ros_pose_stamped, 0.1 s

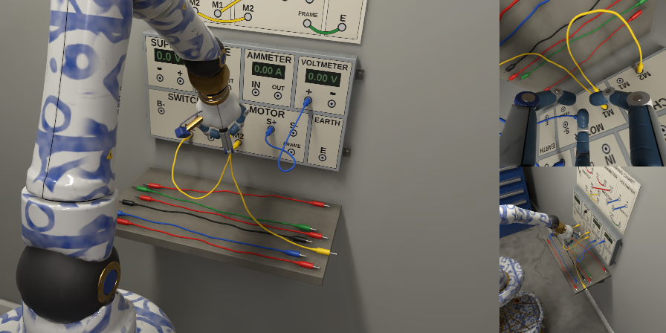R 589 -1 1025, 52 1 -85, 74 49 46, 22, tips 0 -19 132, 16 10 132, -16 9 133. Base. Camera -290 -312 1456, 85 25 -47, 30 -95 5
pose: {position: {x: 0.5890, y: -0.0007, z: 1.0251}, orientation: {x: 0.487, y: 0.830, z: 0.140, w: 0.234}}
gripper: {position: 0.0222}
thumb: {thumb_x: 0.0000, thumb_y: -0.0193, thumb_z: 0.1324}
index: {index_x: 0.0165, index_y: 0.0100, index_z: 0.1323}
middle: {middle_x: -0.0161, middle_y: 0.0095, middle_z: 0.1327}
base: {forward: 0.0000, left: 0.0000, turn_left: 0.000}

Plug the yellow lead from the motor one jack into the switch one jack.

pose: {position: {x: 0.5374, y: -0.0139, z: 1.0117}, orientation: {x: 0.510, y: 0.838, z: 0.112, w: 0.160}}
gripper: {position: 0.0226}
thumb: {thumb_x: 0.0000, thumb_y: -0.0200, thumb_z: 0.1323}
index: {index_x: 0.0166, index_y: 0.0098, index_z: 0.1322}
middle: {middle_x: -0.0164, middle_y: 0.0093, middle_z: 0.1325}
base: {forward: 0.0002, left: 0.0001, turn_left: 0.000}
